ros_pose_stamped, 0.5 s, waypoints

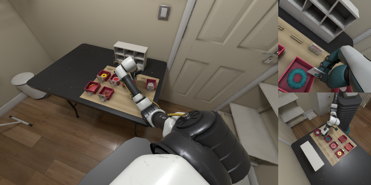R 540 -411 842, 0 -1 -100, 52 -85 1, 0, tips 15 40 124, 24 52 125, 6 53 125, -10 41 57, -21 40 52. Base. Head -40 49. Camera 87 -54 1387, 44 -42 -79, -64 -77 5
pose: {position: {x: 0.5396, y: -0.4109, z: 0.8422}, orientation: {x: 0.963, y: 0.269, z: 0.000, w: 0.004}}
gripper: {position: 0.0000}
thumb: {thumb_x: 0.0154, thumb_y: 0.0397, thumb_z: 0.1241}
index: {index_x: 0.0244, index_y: 0.0522, index_z: 0.1254}
middle: {middle_x: 0.0065, middle_y: 0.0535, middle_z: 0.1250}
ring: {ring_x: -0.0096, ring_y: 0.0413, ring_z: 0.0571}
little: {little_x: -0.0211, little_y: 0.0399, little_z: 0.0520}
base: {forward: 0.0000, left: 0.0000, turn_left: 0.000}
head: {pan: -0.698, tilt: 0.854}

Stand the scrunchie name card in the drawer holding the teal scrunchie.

pose: {position: {x: 0.5362, y: -0.3375, z: 0.8534}, orientation: {x: 0.962, y: 0.273, z: -0.001, w: -0.004}}
thumb: {thumb_x: 0.0163, thumb_y: 0.0477, thumb_z: 0.1217}
index: {index_x: 0.0230, index_y: 0.0477, index_z: 0.1233}
middle: {middle_x: 0.0060, middle_y: 0.0503, middle_z: 0.1230}
ring: {ring_x: -0.0105, ring_y: 0.0419, ring_z: 0.0566}
little: {little_x: -0.0211, little_y: 0.0408, little_z: 0.0514}
base: {forward: -0.0004, left: -0.0004, turn_left: 0.000}
